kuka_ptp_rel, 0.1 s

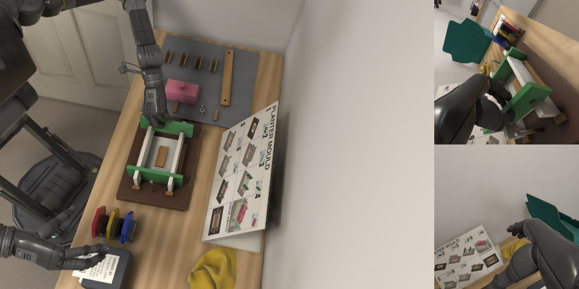R joints 47 56 -28 114 -117 52 -97, 534 -196 384, 30 82 -48, 94 -33 3, 96, tips 15 -12 123, 21 106 124, 4 106 125, -13 107 122, -28 104 102. L joints 55 71 -71 116 76 -40 -35, 429 245 136, 34 10 -94, -31 95 -1, 8, tips 15 -34 124, 24 -56 125, 6 -57 126, -10 -42 56, -22 -42 51. Torso joints 375. Base. Camera 807 -282 1151, -15 47 -87, 88 46 10

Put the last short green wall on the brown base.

L: PTP_REL {A1 -0.12, A2 -0.03, A3 -0.06, A4 -0.07, A5 -0.09, A6 0.14, A7 -0.03}
L: GRIP(0.0)
